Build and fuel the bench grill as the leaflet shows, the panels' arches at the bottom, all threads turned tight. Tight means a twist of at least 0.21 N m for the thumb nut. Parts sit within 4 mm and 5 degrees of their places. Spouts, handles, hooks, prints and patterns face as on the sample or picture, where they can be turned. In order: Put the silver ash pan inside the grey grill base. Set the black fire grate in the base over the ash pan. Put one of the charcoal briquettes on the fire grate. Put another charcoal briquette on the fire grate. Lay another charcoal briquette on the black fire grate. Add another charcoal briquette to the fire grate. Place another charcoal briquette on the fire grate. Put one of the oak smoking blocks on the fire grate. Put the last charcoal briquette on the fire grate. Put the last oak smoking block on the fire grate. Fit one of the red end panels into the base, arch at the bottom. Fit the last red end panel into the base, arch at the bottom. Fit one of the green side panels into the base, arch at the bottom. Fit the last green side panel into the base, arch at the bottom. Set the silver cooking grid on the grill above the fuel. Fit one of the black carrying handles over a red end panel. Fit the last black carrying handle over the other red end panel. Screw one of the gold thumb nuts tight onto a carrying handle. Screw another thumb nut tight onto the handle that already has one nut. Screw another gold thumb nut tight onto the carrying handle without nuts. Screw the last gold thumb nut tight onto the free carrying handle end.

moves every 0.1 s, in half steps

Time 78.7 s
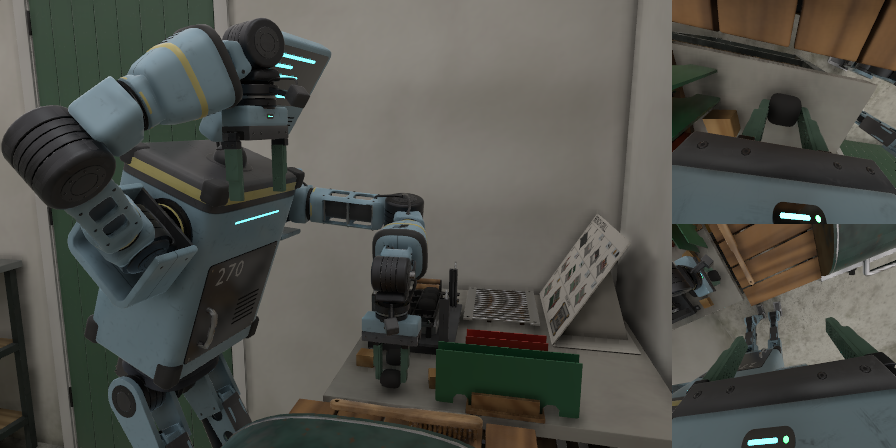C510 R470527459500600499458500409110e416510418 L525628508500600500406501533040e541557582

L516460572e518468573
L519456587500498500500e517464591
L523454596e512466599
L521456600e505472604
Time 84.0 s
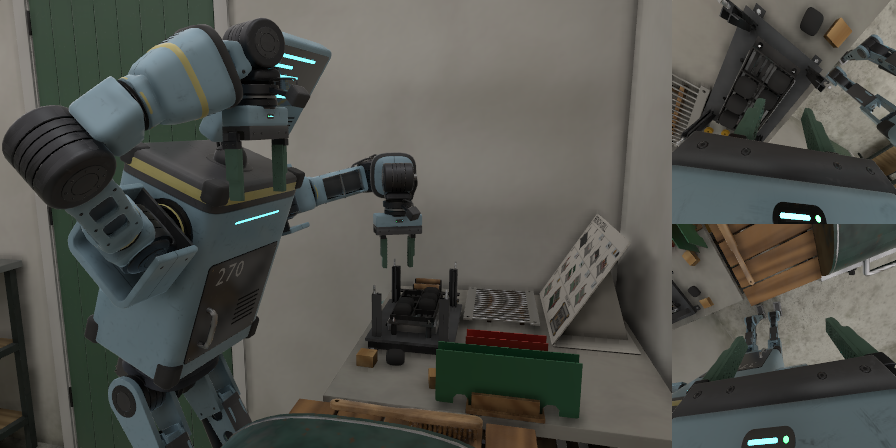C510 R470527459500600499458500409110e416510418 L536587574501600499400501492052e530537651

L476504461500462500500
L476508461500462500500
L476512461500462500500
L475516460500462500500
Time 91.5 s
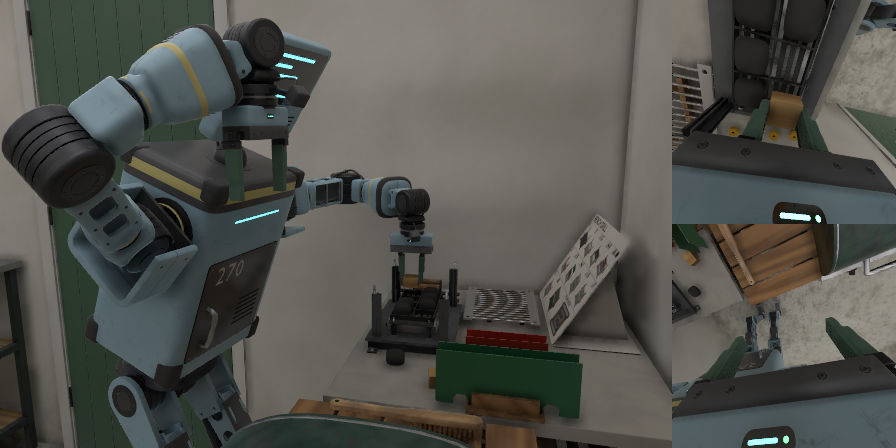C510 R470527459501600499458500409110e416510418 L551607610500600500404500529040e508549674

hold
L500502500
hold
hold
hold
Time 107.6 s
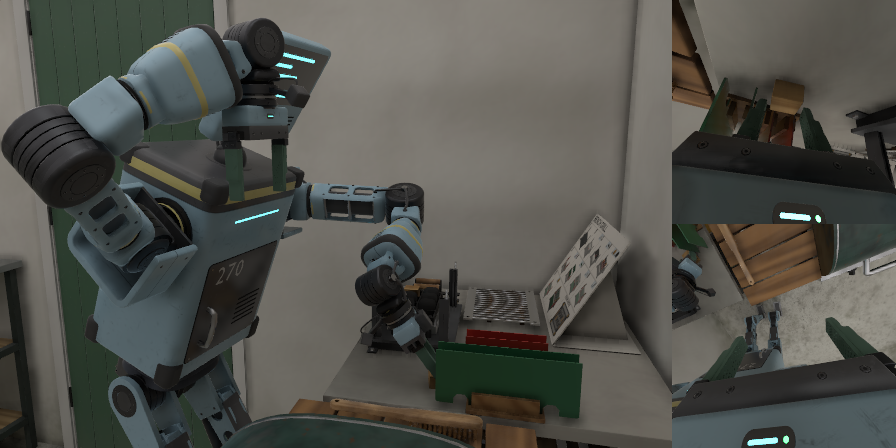C510 R470527459500600499458500409110e416510418 L551627513557582492513501599047e542552585

L500516500500500500500
L500508500
hold
hold
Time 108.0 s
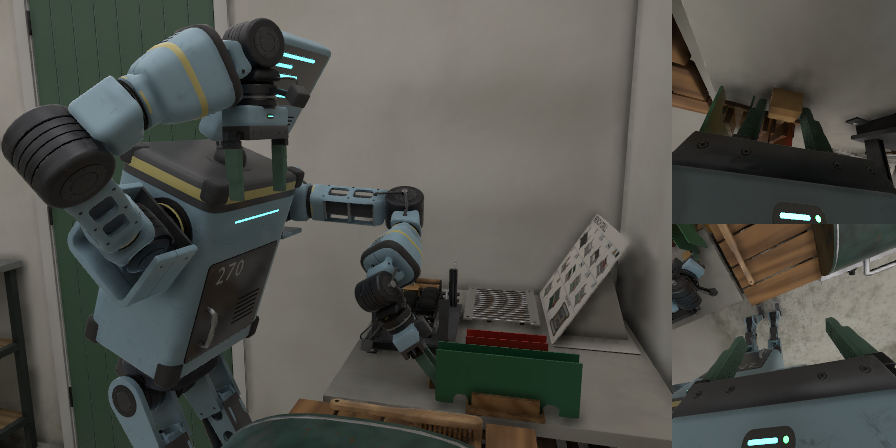C510 R470527459501600499458500409110e416510418 L551630513557582492513501599047e542554585

L500500500500500500497
hold
hold
L502500501500500500497
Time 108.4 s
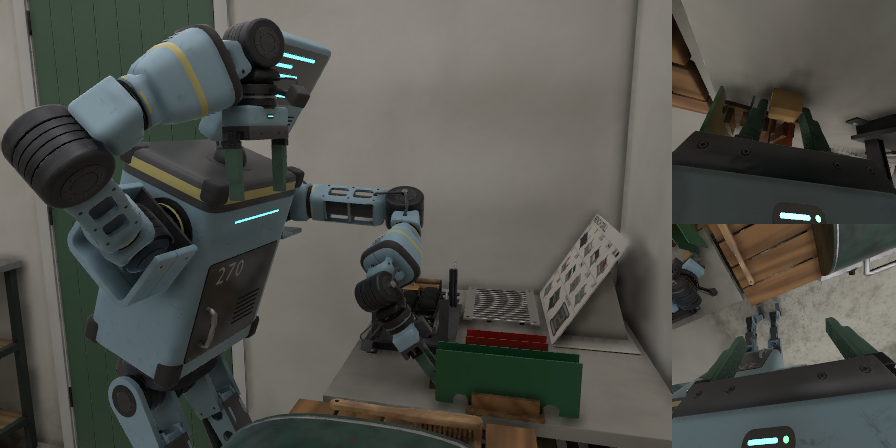C510 R470527459500600499458500409110e416510418 L551630513557582492513501599041e542554585

hold
L500500500500500500497
hold
L500500500500500500497
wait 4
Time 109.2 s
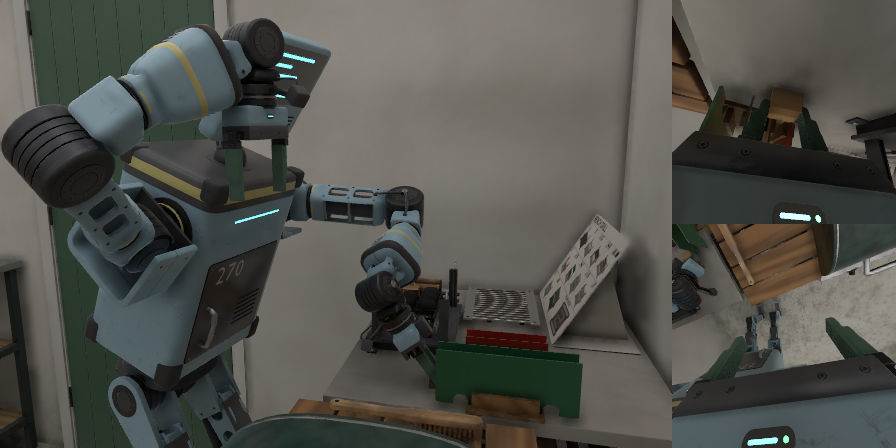C510 R470527459500600499458500409110e416510418 L551630513557582492513501599040e542554585

L500488500
L500474500
L500448500
L500430500
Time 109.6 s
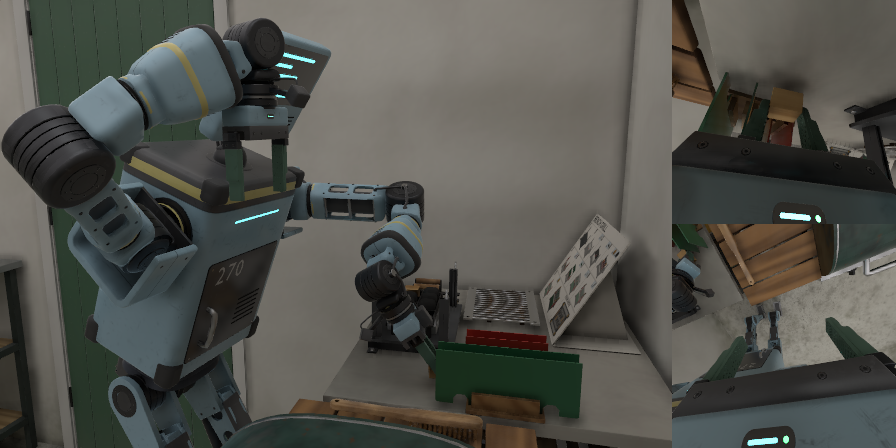C510 R470527459500600499458500409110e416510418 L551622513557582492513501599040e542550586

L499418502500494500500
L499422506500488500500e498452503
L501432514500478500500
L502446520500470500500
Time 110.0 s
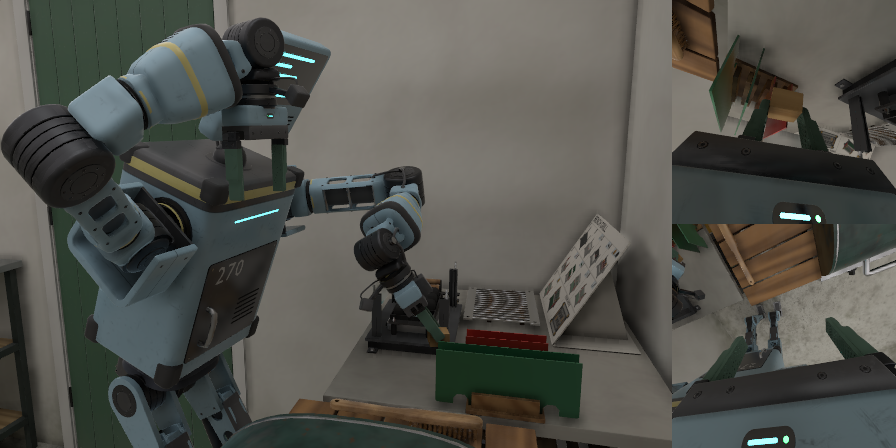C510 R470527459501600499458500409110e416509418 L551607515558582497504501600040e542541587

L501462522502464501500
L501468522500462500500
L501474522500460500500
L501476522500460500500
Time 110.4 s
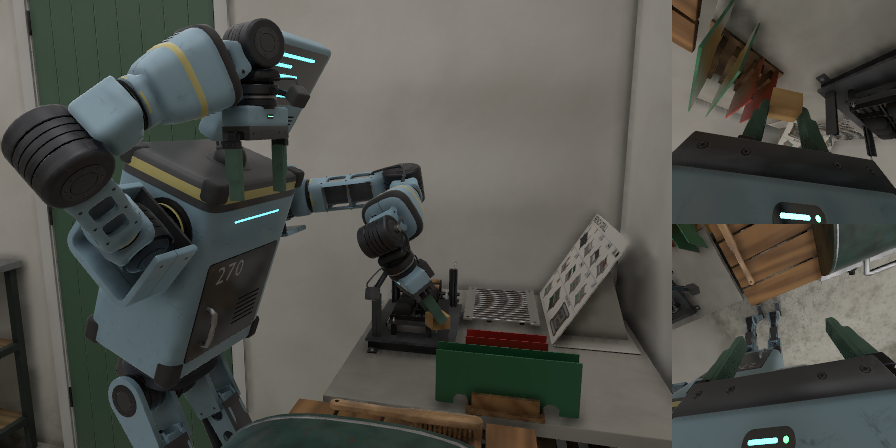C510 R470527459500600499458500409110e416510418 L551600520555582515473501596040e542538585

L500482523502462501500e495484485
L500484523500462500500e490464485
L499484522500460500500e487454483
L497484521500460500500e487462486
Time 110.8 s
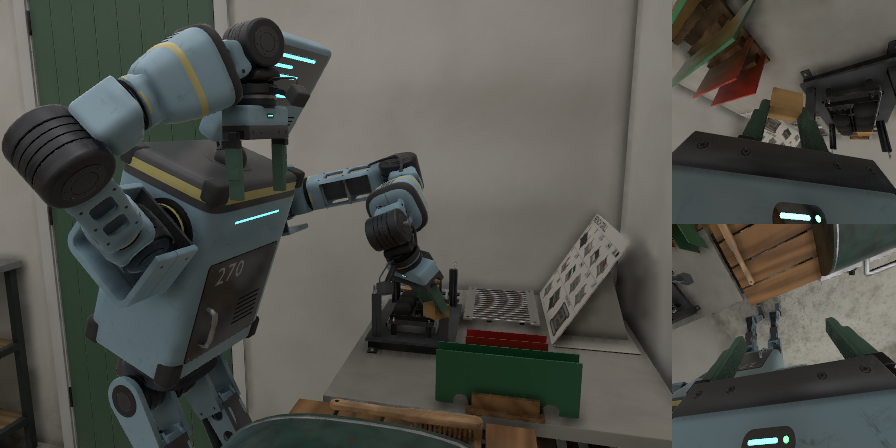C510 R470527459501600499458500409110e416510418 L551596525549582530446501584040e540532582

L499492522502462501500e488472484
L500490521500462500500e489470491
L497492521500462500500e488472489
L497490521500462500500e491478492
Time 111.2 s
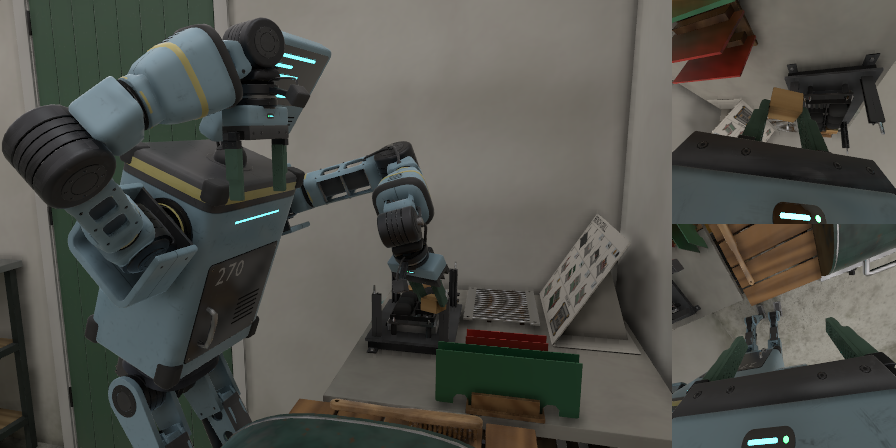C510 R470527459500600499458500409110e416510418 L550594530538582543425501566040e537526580

L497492521500462500500e495490493
L497494521500460500500
L498496520500462500500e499496502
L500494521500462500500e495484501
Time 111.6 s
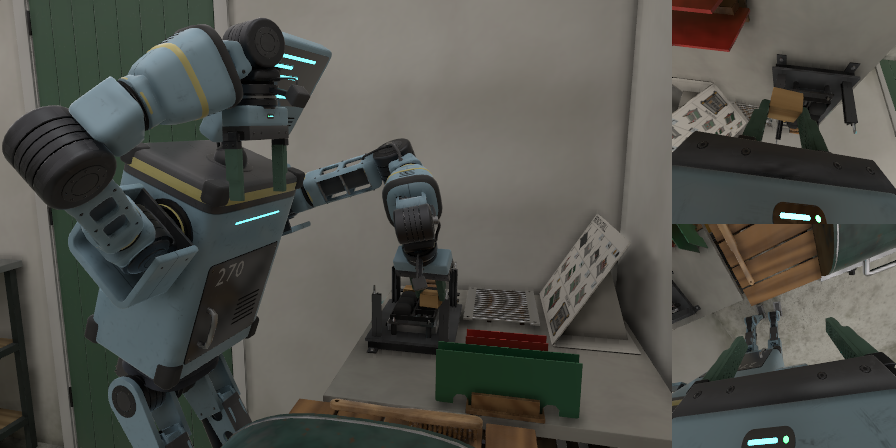C510 R470527459500600499458500409110e416510418 L550593534526582551411501545040e537524580

L498494520500462500500e496488502
L496496519500462500500e501498503
L496496519502460501500
L496498519502460501500
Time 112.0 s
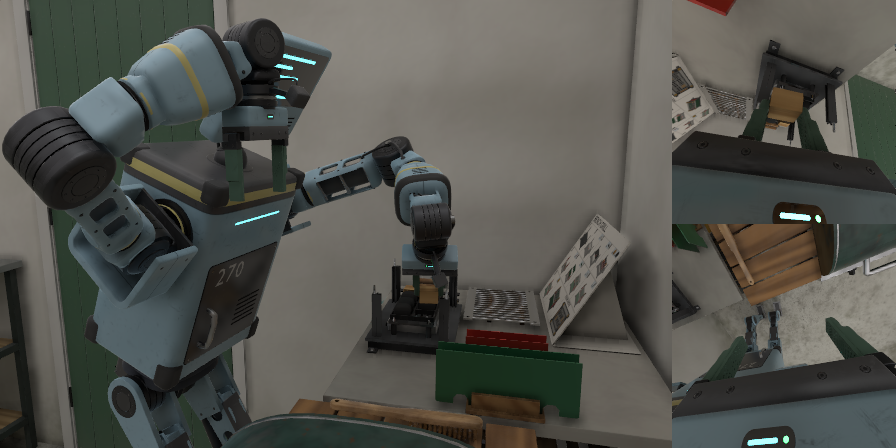C510 R470527459500600499458500409110e416510418 L549592539508582557401500513040e537523580

L496496519500462500500
L496498519500462500500
L497498517500462500500
L497500517500462500500e505502519
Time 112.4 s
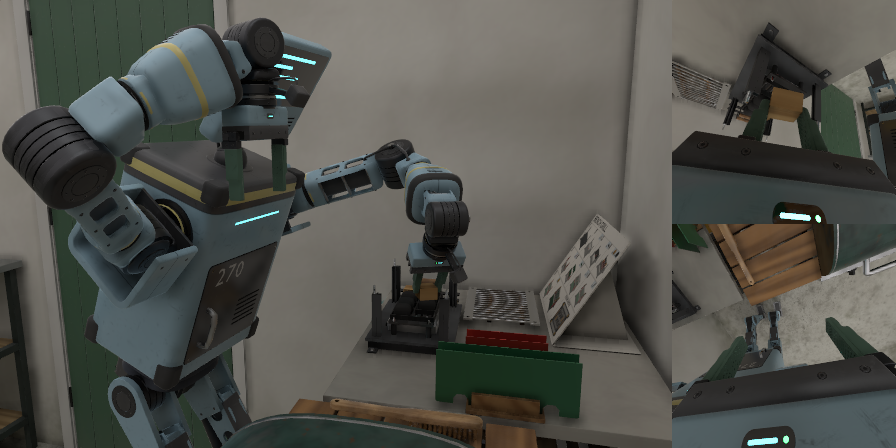C510 R470527459501600499458500409110e416510418 L549592542492582557401501485040e538525584

L496498516500462500500e505502519
L497498517500462500500e506502522
L498500515500462500500e506504522
L496502514500460500500e506504526
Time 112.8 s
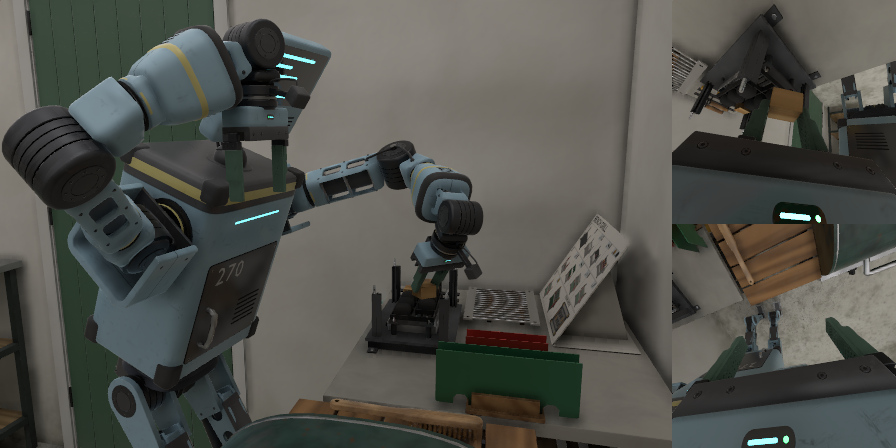C510 R470527459500600499458500409110e416510417 L548591546476582552410501457040e540526588

L497496512500460500500e505500528
L497504517499462502500e507504527
L496502514500462500500
L499494513500462500500
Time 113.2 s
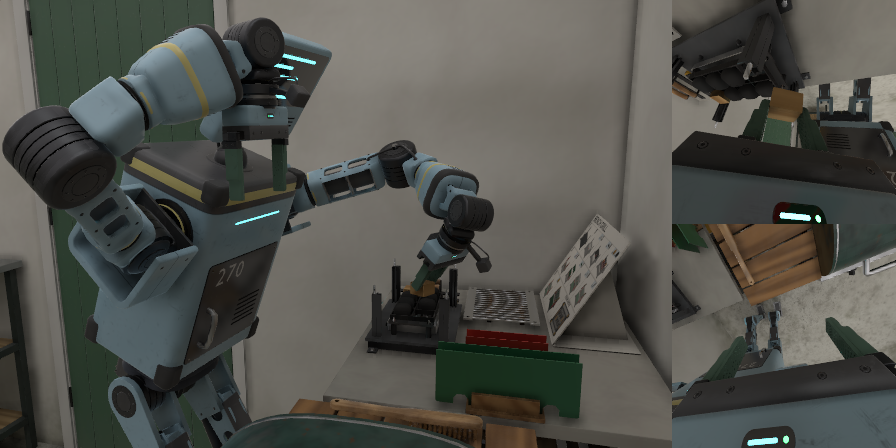C510 R470527459501600499458500409110e416510418 L547591549462582542426500433040e541526594

L496500514500462500500
L499502513500460500500
L499502513500460500500
L499502513499462502500
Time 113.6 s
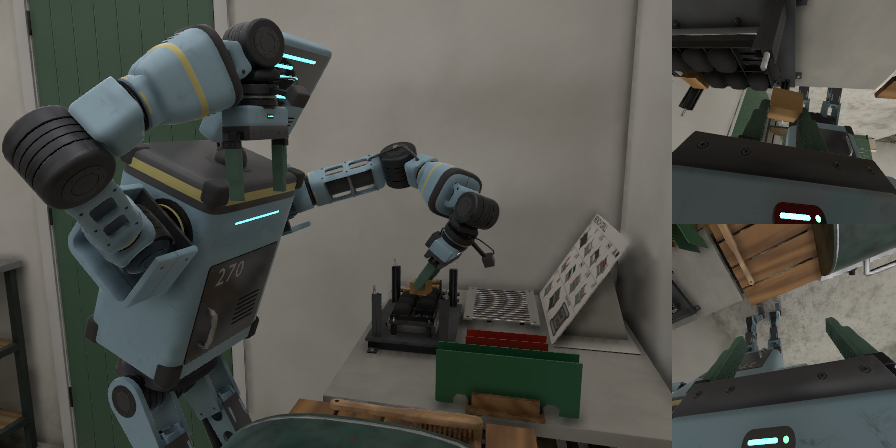C510 R470527459500600499458500409110e416510418 L547592552451582530448500414040e542527602

L499500513500462500500
L500500512500462500500
L500502512500462500500
L500502512500462500500
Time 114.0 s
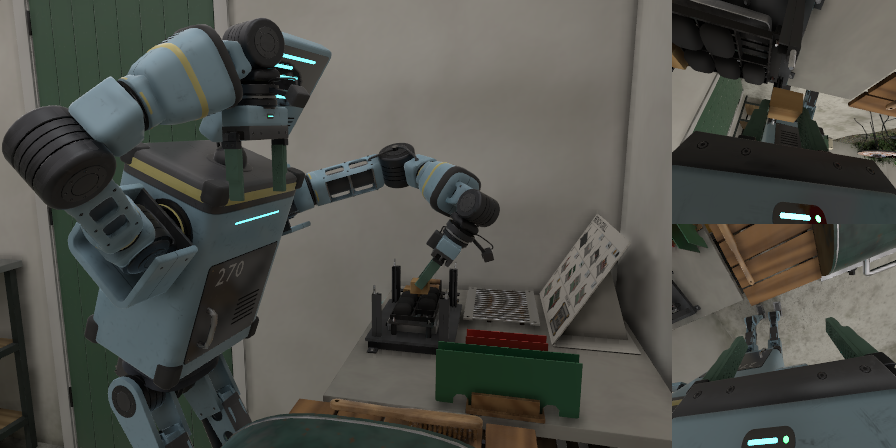C510 R470527459501600499458500409110e416510418 L547592554446582516471500404040e542528611

L500502512500462500500
L500502512500462500500e497516549
L502504513500460500500e496518551
L504504514500460500500
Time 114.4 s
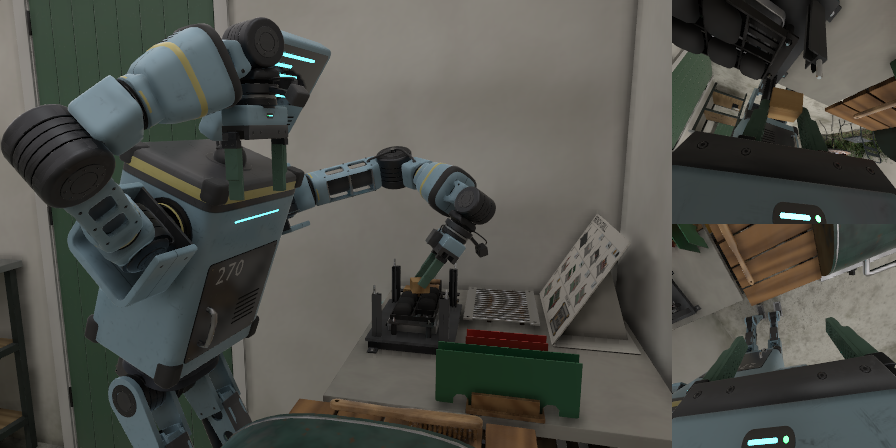C510 R470527459501600499458500409110e416509418 L547593557443582498504500400040e541530622

L503504511499462502500
L503502511500462500500e489516551
L503504511500462500500e488522553
L504506514500462500500
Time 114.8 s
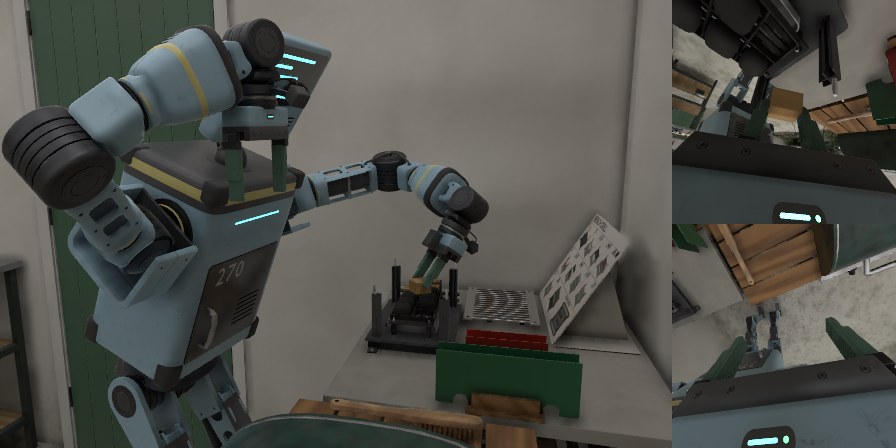C510 R470527459500600500458500409110e416510418 L548594559446582482532500405040e538533633

L505506512500462500500
L505506512500460500500
L505506512500460500500
L506508513500462500500
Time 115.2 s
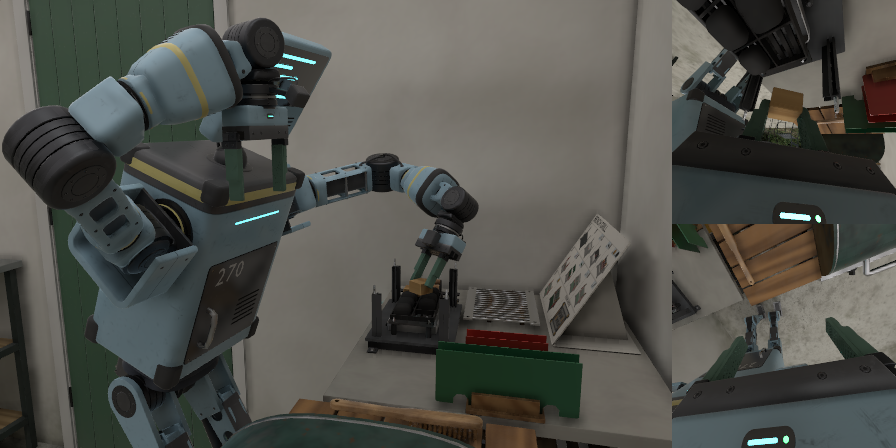C510 R470527459501600499458500409110e416510418 L549595562454582467558500419040e534535643

L505510515500462500500
L505510515500462500500e476504542
L506512513500462500500e475504539
L506514513500462500500e472504541
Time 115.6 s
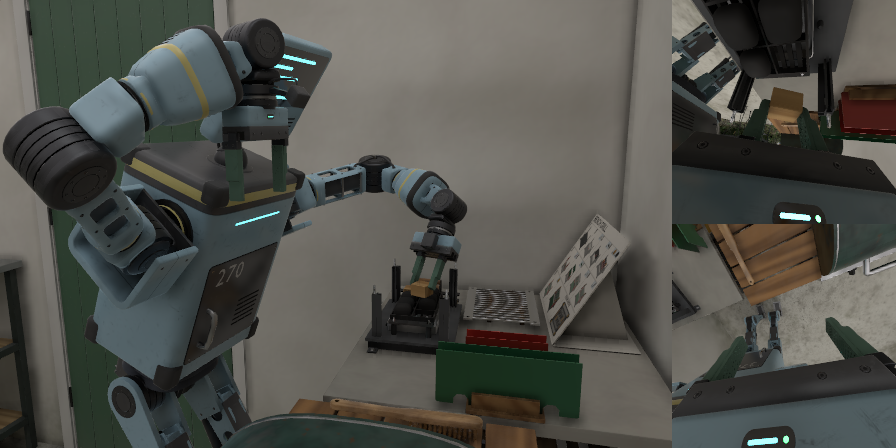C510 R470527459500600499458500409110e416510418 L550597565465582455579500438040e529536652

L507516516500460500500e472514541
L507520516500462500500e473524540
L505528515500464500500
L507526511498468499500
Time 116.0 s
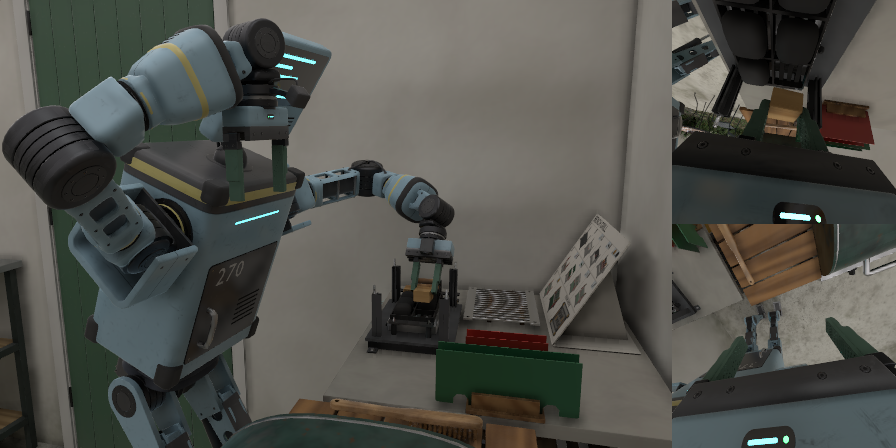C510 R470527459500600499458500409110e416510418 L552602568479582447593500462040e523541660

L504532509500478500500
L503534506500486500500
L501522503
hold
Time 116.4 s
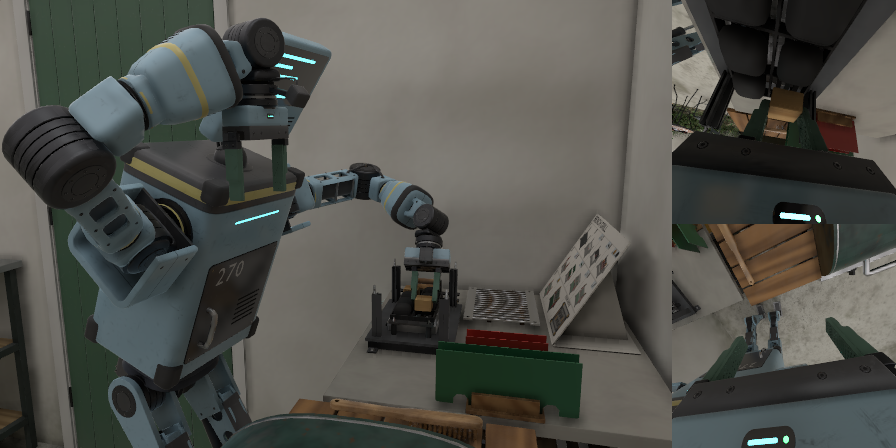C510 R470527459500600499458500409110e416510418 L552608569483582445596500471040e521543663

L500500500
hold
hold
L502510501502500501500
L502520501
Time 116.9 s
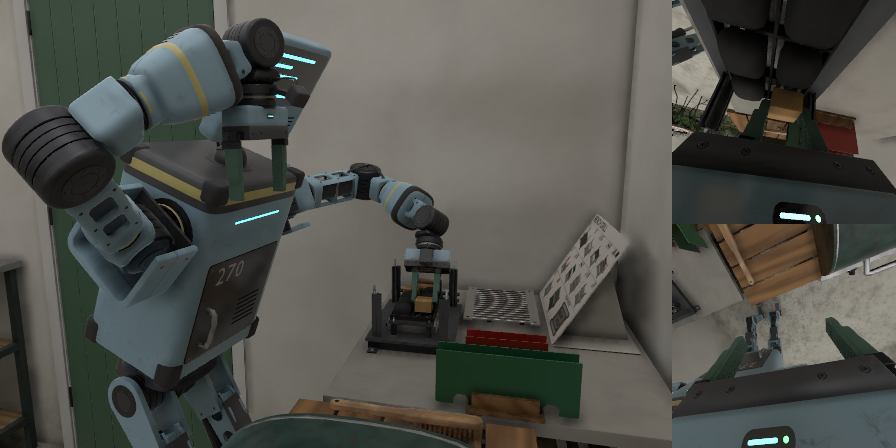C510 R470527459500600499458500409110e416510418 L552609569483582445596500471040e522543662

L500526500
L500524500
L500514500
L500506500
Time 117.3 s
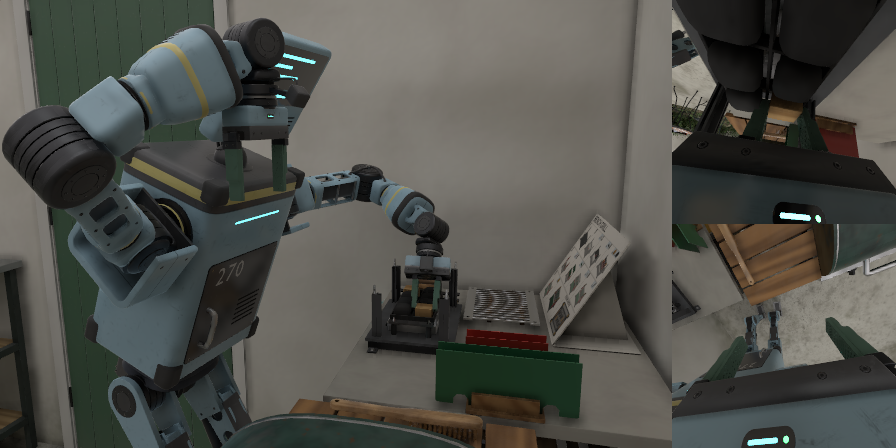C510 R470527459500600499458500409110e416510418 L552613569483582445596500471040e522544661

hold
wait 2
L500502500
L500502500503500499500
L500502500
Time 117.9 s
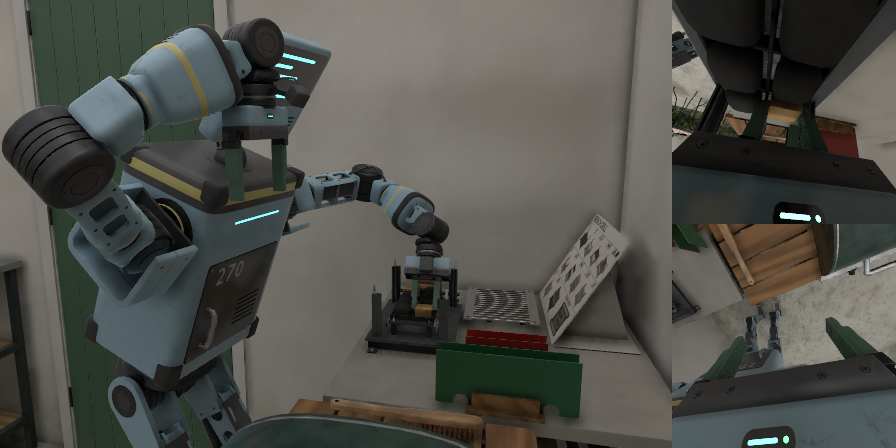C510 R470527459501600499458500409110e416510418 L552613569483582446596500471040e523544661

L500502500500500500503
hold
hold
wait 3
L498490499
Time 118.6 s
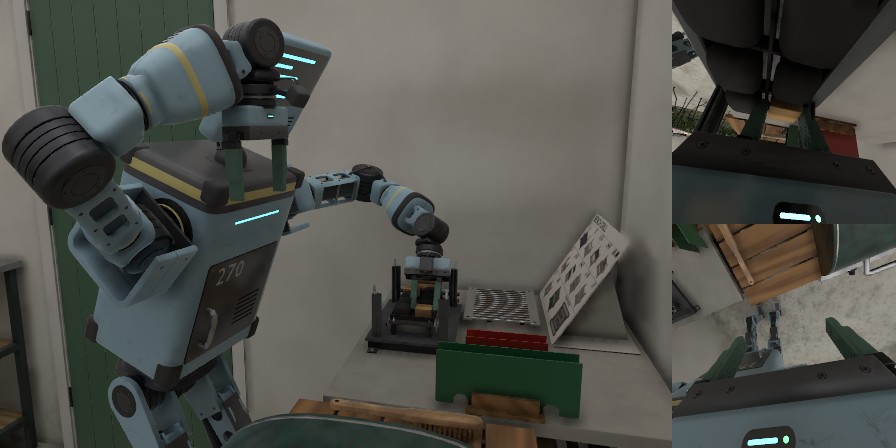C510 R470527459500600499458500409110e416510418 L552614569483582446596500471043e523544661

L498476499
L501456498
L503442495503502499479
L505430487505510499500
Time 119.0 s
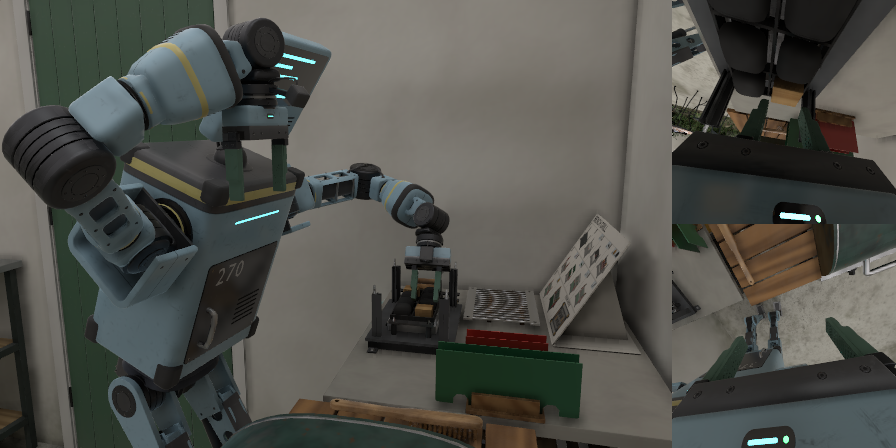C510 R470527459500600499458500409110e416510418 L552607569483583446596500470043e522542662

L511426476506520497500
L517438466509528496500
L520454461512532495500
L521470459512534495500
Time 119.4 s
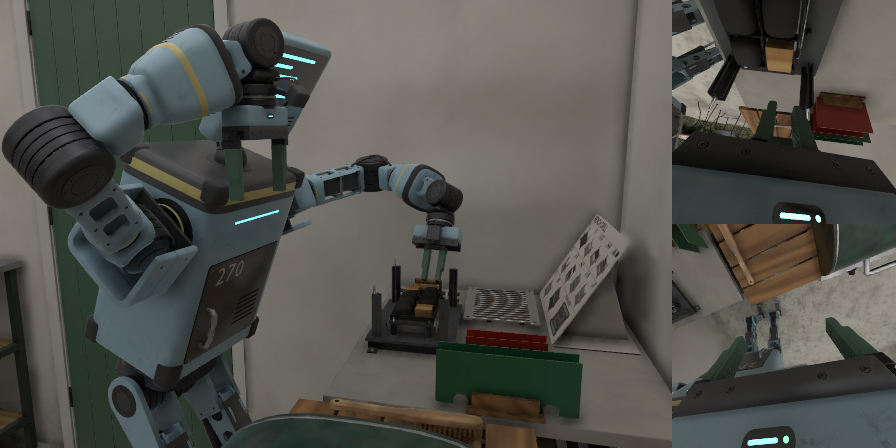C510 R470527459500600499458500409110e416510418 L556592562477587456588500453022e529536652

L522480457511536493500
L522490457509536492500e535474423
L522494457509534492500
L524498458510534490500
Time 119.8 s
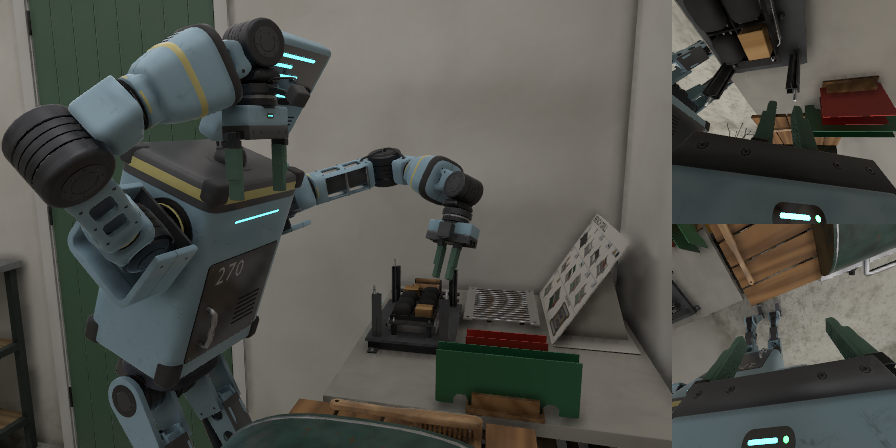C510 R470527459501600499458500409110e416509418 L560589553472591470573500432022e536530636

L524502458509536489500
L524504458509536489500
L524506458509534489500
L525508457507534488500
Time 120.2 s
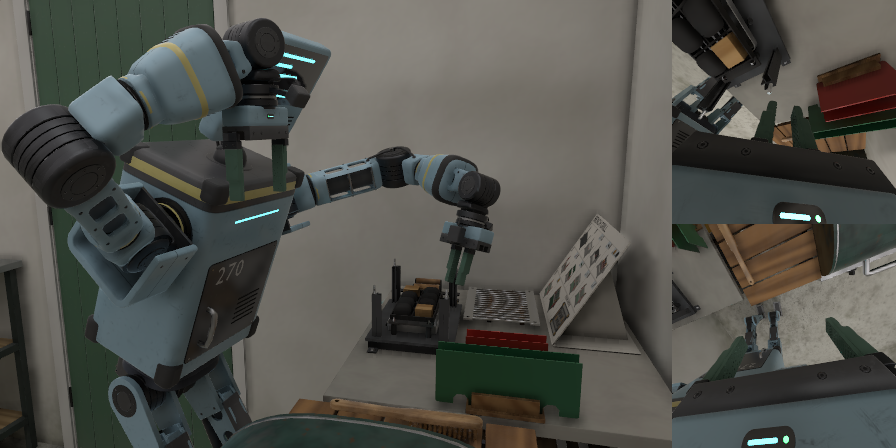C510 R470527459500600499458500409110e416510418 L565590544473595484552500415022e541530619

L525510457505534487500
L527510458505534487500
L528510456504536486500e502498428
L528510456504536486500
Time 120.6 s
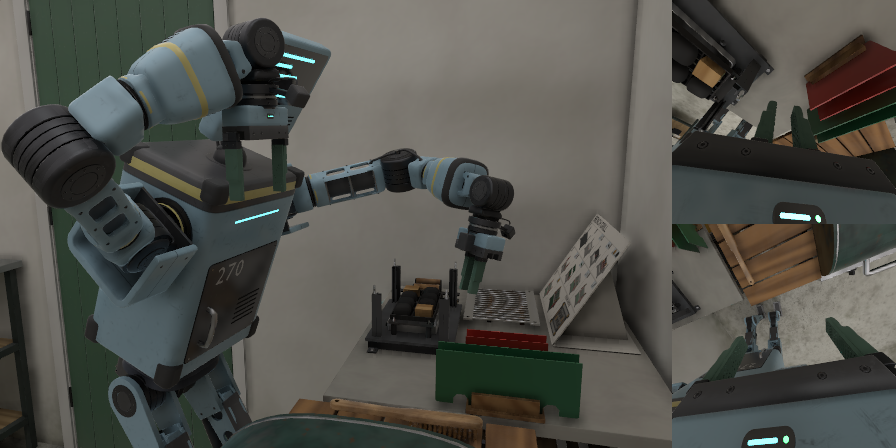C510 R470527459500600499458500409110e416510418 L571592535479598494528500404022e542530604

L526508455503534488500
L526510455501534487500
L528512456501536487500
L528512456499536486500
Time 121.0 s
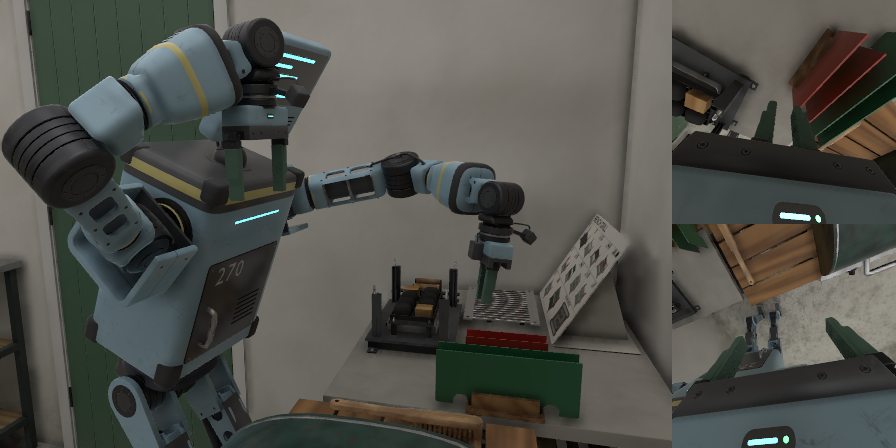C510 R470527459500600499458500409110e416510418 L576594526487599499505500400022e542533590

L526512455499534486500
L525514457499532486500
L523514460498530487500
L518514469498522492500
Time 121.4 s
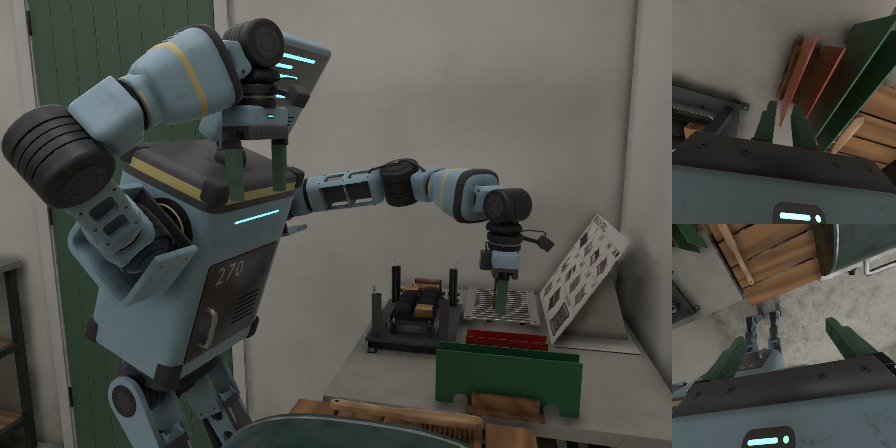C510 R470527459500600499458500409110e416510418 L582597516498600501478500403022e539536579

L513512477499514495500
L508508491499508495500
L502504497
L502502501500500500500
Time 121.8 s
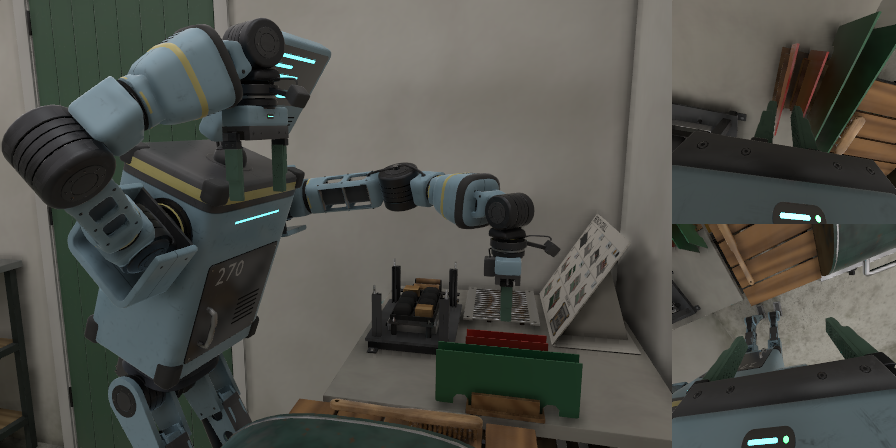C510 R470527459500600499458500409110e416510418 L584598513501600500471500404022e539538576

hold
hold
hold
L500510500
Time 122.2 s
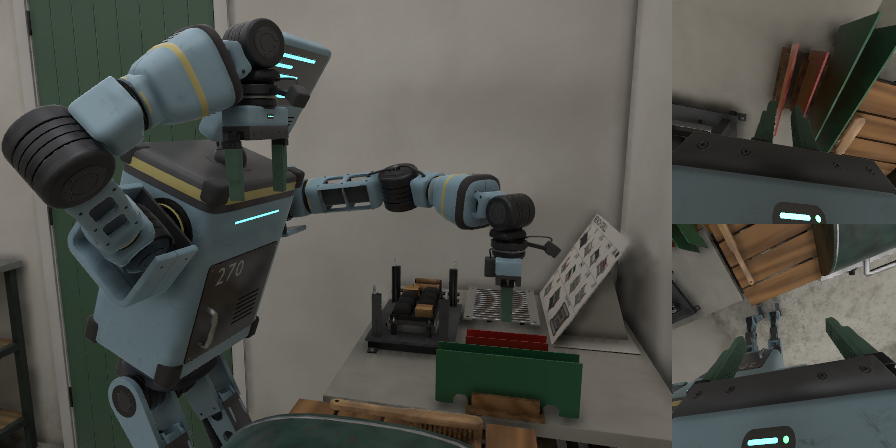C510 R470527459500600499458500409110e416510418 L584599513500600500471500404022e539538575

L500522500
L500540500
L500548500e501518498
L500552500501502498500e500518496
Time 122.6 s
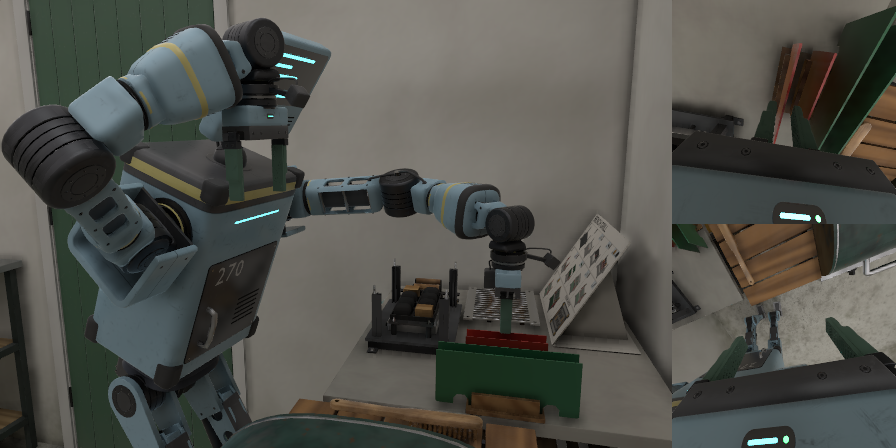C510 R470527459500600499458500409110e416510418 L584606513500600500471500404022e539542575

L501546498
L498536499
L500522500
L502510501
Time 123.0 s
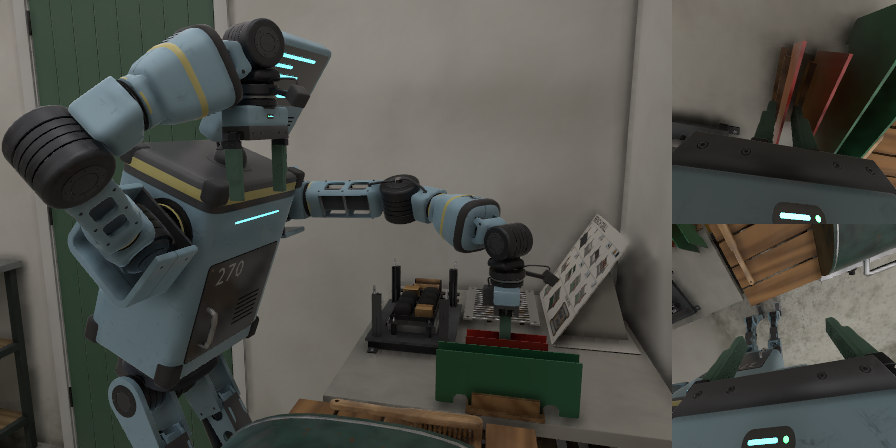C510 R470527459500600499458500409110e416510418 L584614513501600500470501405022e539546574

hold
hold
L500500500500500500478
hold
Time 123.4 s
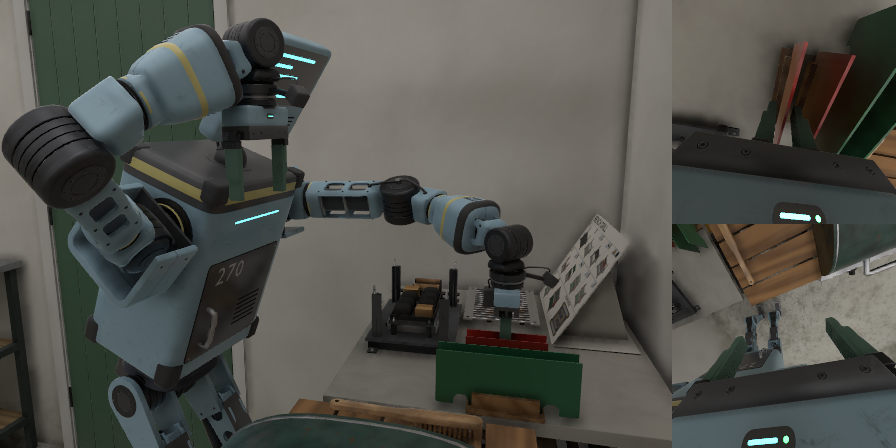C510 R470527459501600499458500409110e416510418 L584614513501600500470501405013e539546574

hold
hold
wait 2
L500488500
L500476500
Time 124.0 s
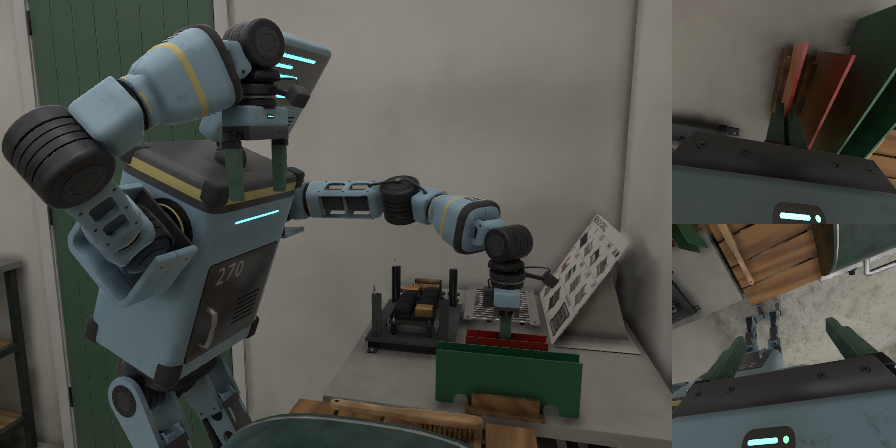C510 R470527459500600499458500409110e416510418 L584614513501600500470501405003e539546574

L499460502
L493446505
L481432521499500502500
L465426537e512438567
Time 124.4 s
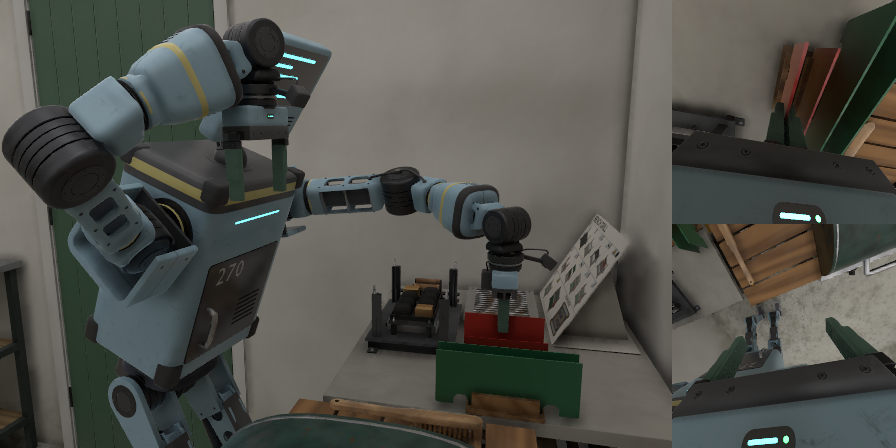C510 R470527458500600500458500409110e416510418 L582603515501600500470500405003e540539579

L450428554e510432587
L441430563501498503500e505436588
L435434569501498505500e497444593
L431440571501500505500e494454591
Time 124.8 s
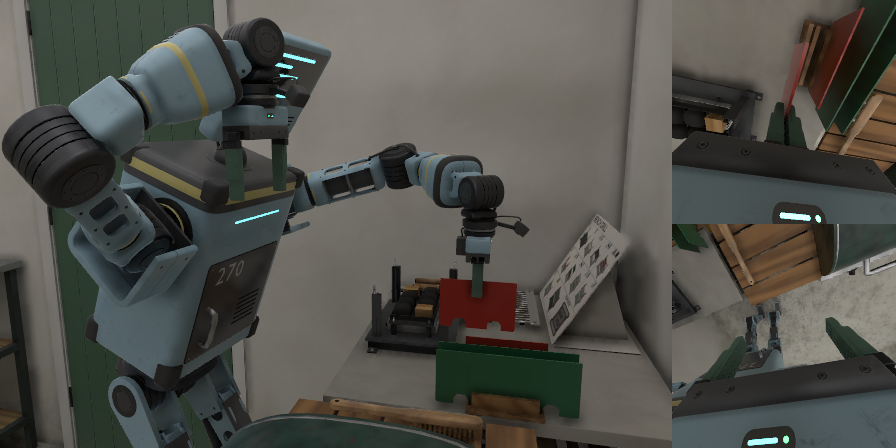C510 R470527459501600499458500409110e416510418 L571589527499600501471500404003e541526598

Re500500500 L431440571e488460590
L430442573502500504500e483464585
L430446573501500505500e481472581
L430450573e476474583
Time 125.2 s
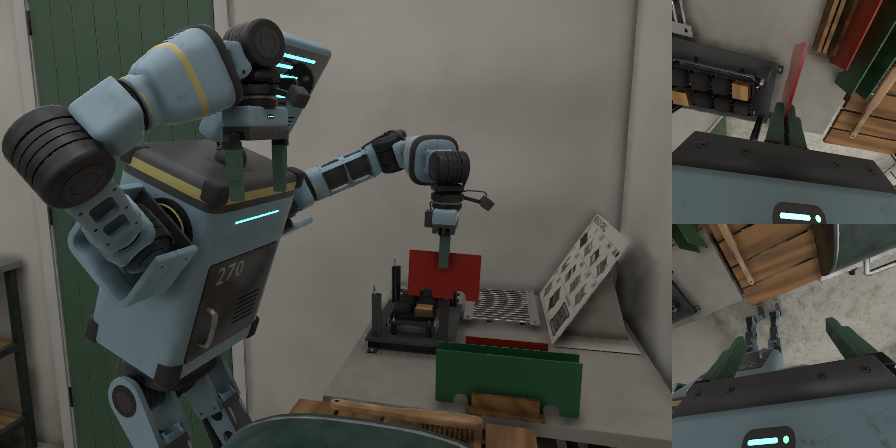C510 R470527459500600500458500409110e416510418 L556577543497600501470500405003e538518617

L435462569501500503500e475482576
L442476561502500504500e478492566
L457498542e487502548
L476514526501500503500e495508525
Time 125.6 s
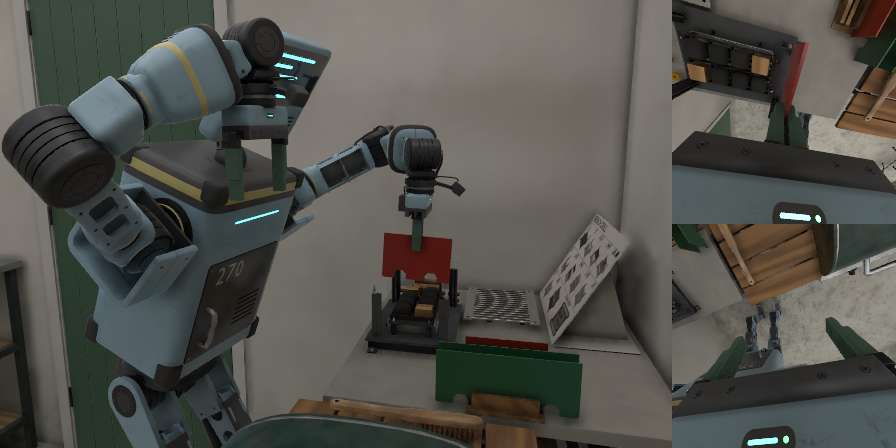C510 R470527459501600499458500409110e416510418 L544572556496600502470501405003e533516631

L490516510e499508513
L496506502e499500502
hold
hold
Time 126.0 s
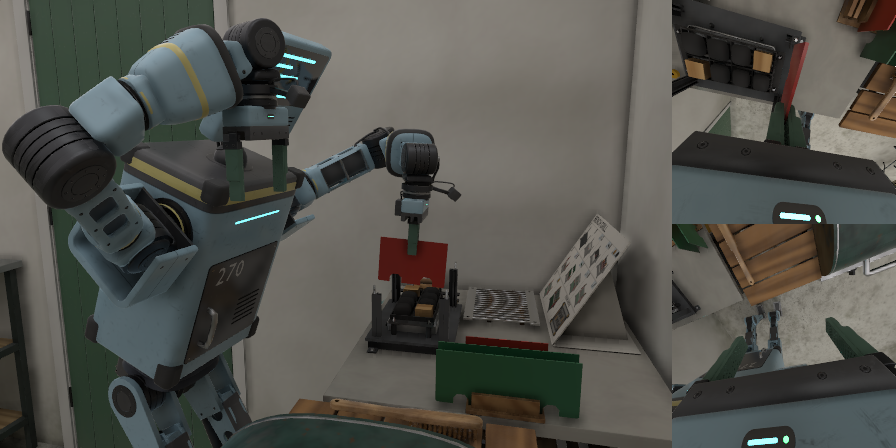C510 R470527459500600499458500409110e416510418 L543575557495600502470501405003e533517632

L500498500
hold
hold
L497504501
L496512502
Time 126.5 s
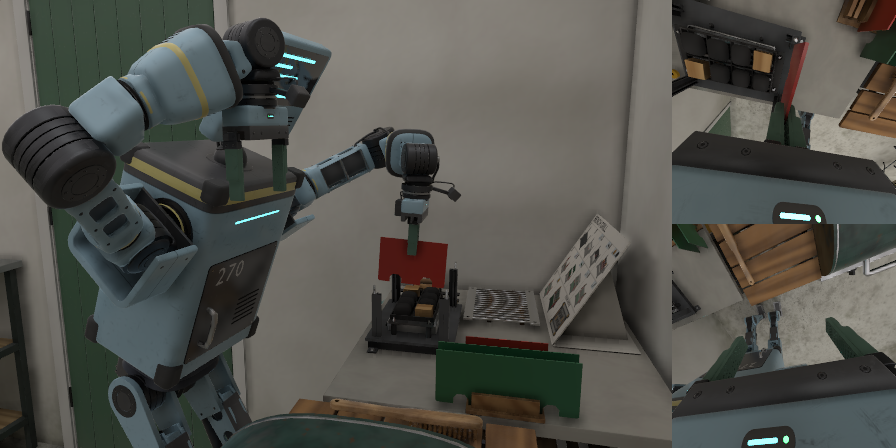C510 R470527459500600499458500409110e416510418 L543575557495600502470501405003e533517632

L496522502
L497528501
L500526500
L500518500
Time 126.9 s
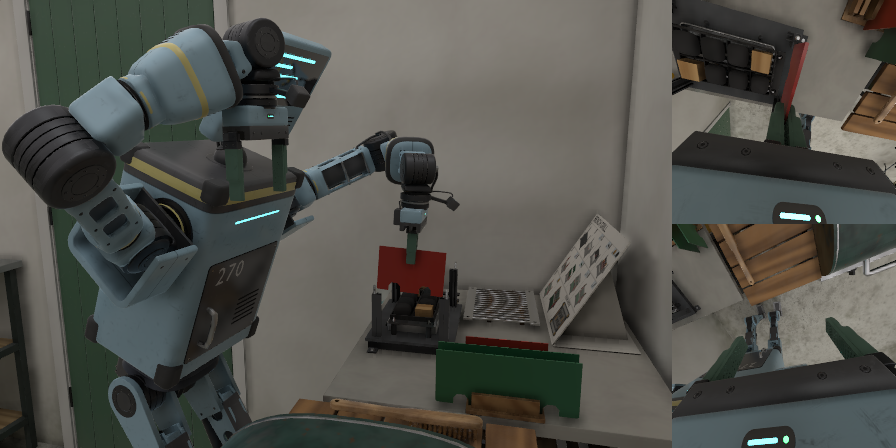C510 R470527459500600499458500409110e416510418 L542580557495600502470501405003e534520633

L501510498
L503504499
L503506499
L500510500
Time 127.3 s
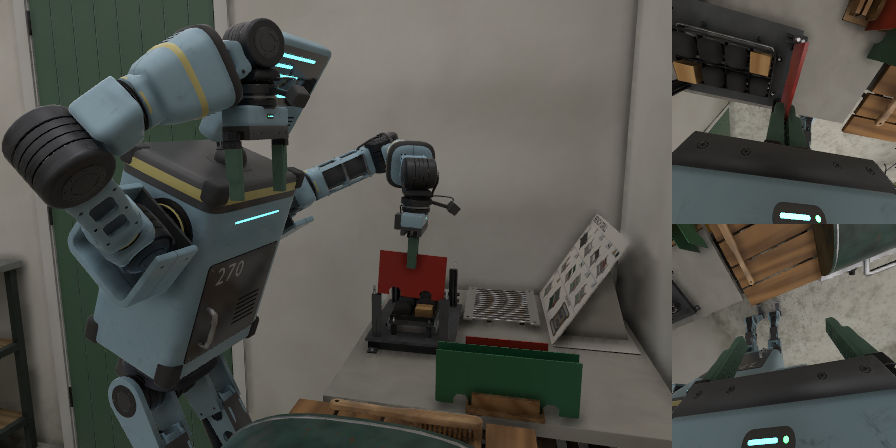C510 R470527459500600499458500409110e416510418 L543583557495600502470500405003e535521632

L498512499
L498512499
hold
hold
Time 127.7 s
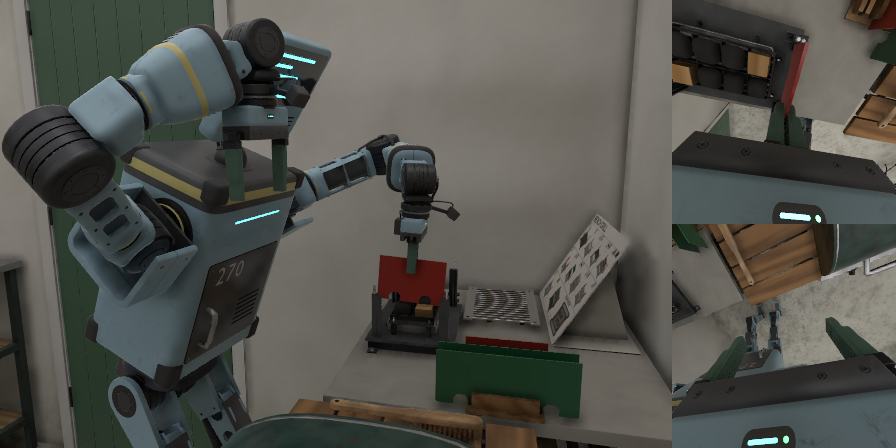C510 R470527459500600499458500409110e416510418 L542586557495600502470500405003e535522632

hold
L499508502498498496500
L495520501497498494500
L494536503498500492500
